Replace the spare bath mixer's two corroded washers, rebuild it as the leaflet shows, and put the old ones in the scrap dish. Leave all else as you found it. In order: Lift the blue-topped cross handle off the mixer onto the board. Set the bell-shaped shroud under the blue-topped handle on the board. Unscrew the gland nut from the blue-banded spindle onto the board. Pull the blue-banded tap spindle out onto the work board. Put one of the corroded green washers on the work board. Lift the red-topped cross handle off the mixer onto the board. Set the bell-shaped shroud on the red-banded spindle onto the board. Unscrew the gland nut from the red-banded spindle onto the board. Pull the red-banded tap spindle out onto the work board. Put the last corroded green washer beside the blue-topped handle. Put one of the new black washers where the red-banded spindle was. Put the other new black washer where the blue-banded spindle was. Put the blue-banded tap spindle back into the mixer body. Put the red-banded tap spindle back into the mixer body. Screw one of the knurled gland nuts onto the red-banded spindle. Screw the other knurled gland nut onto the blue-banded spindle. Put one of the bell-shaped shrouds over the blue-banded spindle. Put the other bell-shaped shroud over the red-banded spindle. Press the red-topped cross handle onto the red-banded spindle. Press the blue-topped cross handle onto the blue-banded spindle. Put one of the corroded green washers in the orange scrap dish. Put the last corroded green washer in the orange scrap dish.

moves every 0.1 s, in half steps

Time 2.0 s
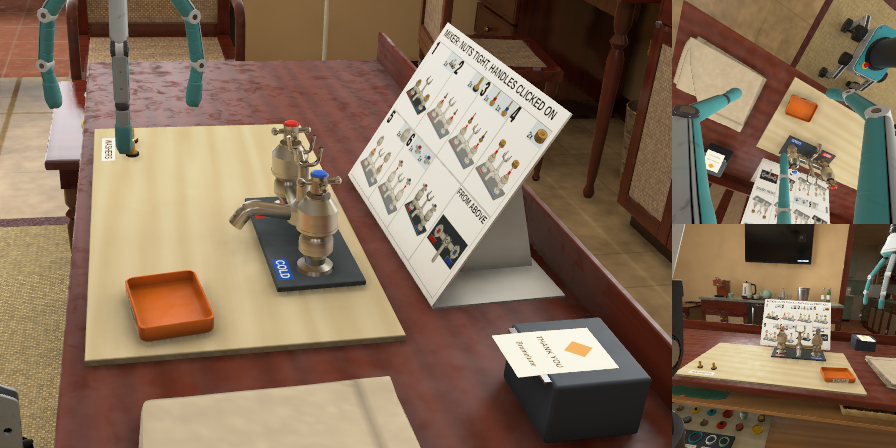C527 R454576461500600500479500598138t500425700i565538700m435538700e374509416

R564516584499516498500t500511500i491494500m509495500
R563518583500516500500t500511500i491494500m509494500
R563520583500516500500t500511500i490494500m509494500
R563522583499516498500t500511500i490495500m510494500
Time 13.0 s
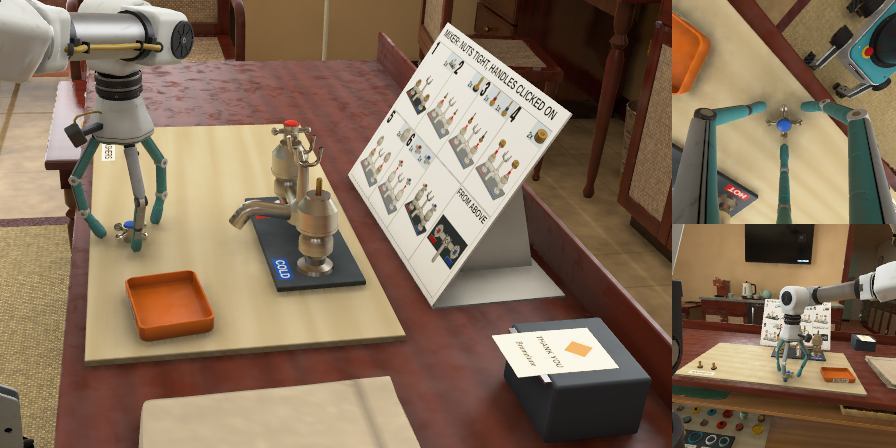C527 R433648531500600500450500587079t500461700i533519699m449530700e405553450

Rm498500500
Rm502498500
Rm503498500
Rm504498500
Rm504498500
Rm504498500
Rm504498500
Rm504497500
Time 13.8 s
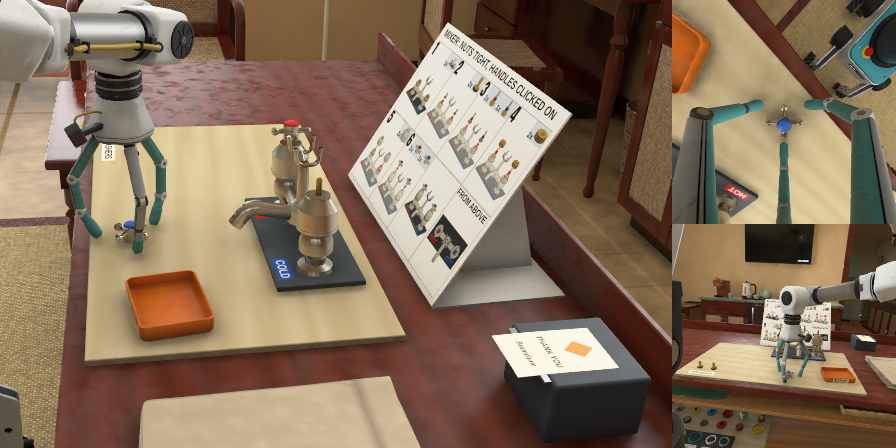C527 R433648531500600500450500587079t500458700i536521699m454526700e405553450

Rm504497500
Rm504497500
Rm504498500
Rm505498500
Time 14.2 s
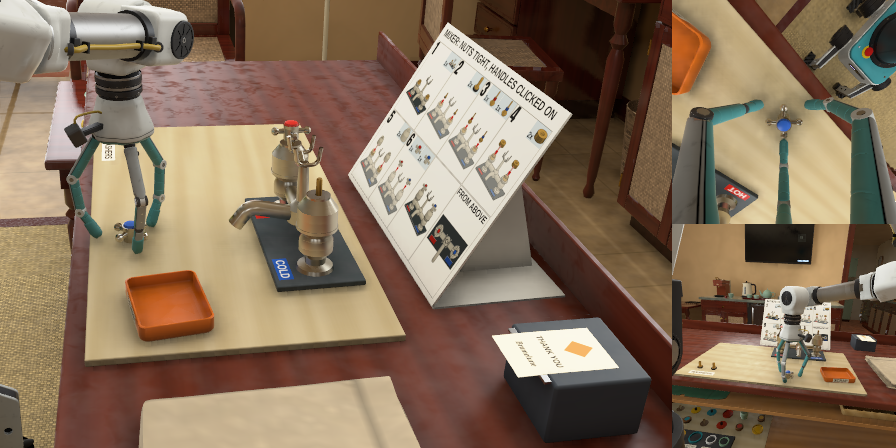C527 R433648531500600500450500587075t500458700i536521699m460523700e405553450

Rm504498500
hold
hold
R497474500
R500446500500502500500t500503500i498499500m502499500
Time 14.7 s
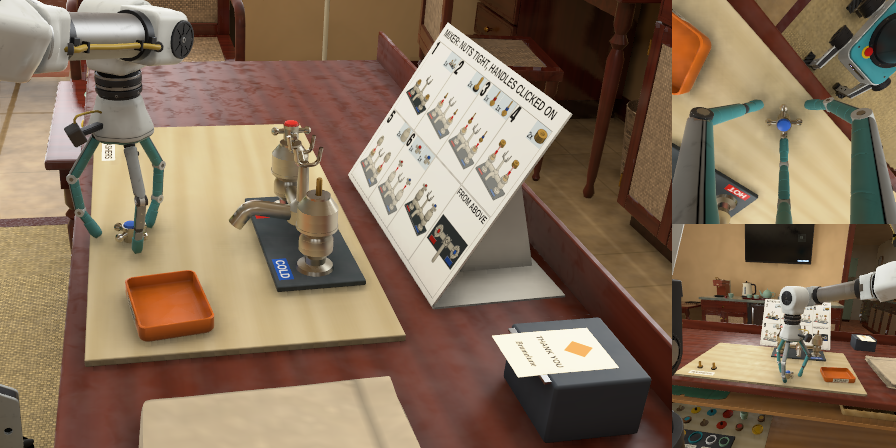C527 R433647531500600500450500587072t500458700i536521699m463521700e405553450

R516416498500510500500t500503499i496498500m504498499
R534402493500518500500t500508499i491494499m510494499
R561398486500524500500t500501500i499499500m501499500
R581406482500526500500m499500501
